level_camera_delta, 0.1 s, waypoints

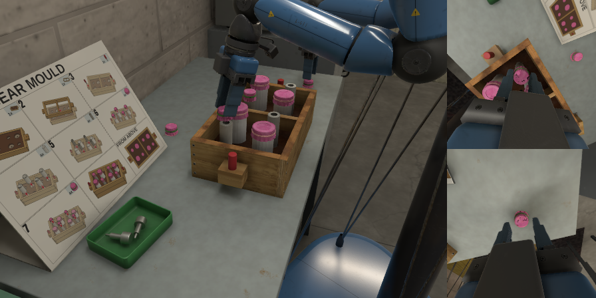R 300 505 1238, 0 100 0, 48 0 88, 47. L 7 385 748, -22 97 -10, -40 0 92, 35. Base. Camera 555, 0 55 83, 100 0 0

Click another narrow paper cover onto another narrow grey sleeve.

R500500499500500500500 L502506499500500500499 B500500500
